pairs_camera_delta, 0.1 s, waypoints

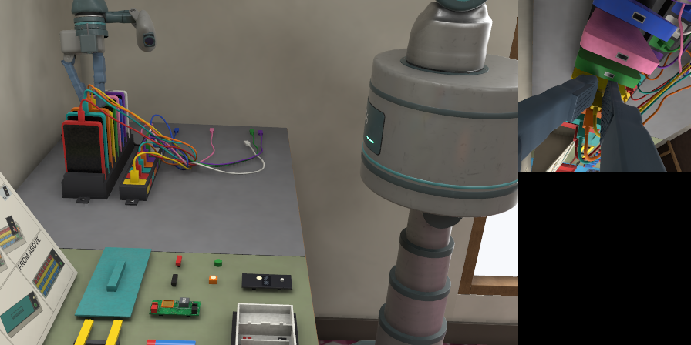R -341 -148 1227, 5 99 13, 99 -6 11, 10. Base. Camera 539, 4 -91 -40

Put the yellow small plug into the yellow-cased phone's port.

position x=+1 y=+6 z=+2 rotation rx=+0.4 ry=+0.2 rz=-0.3 grip=-10 | base forward=+0 left=+0 turn_left=+0.0
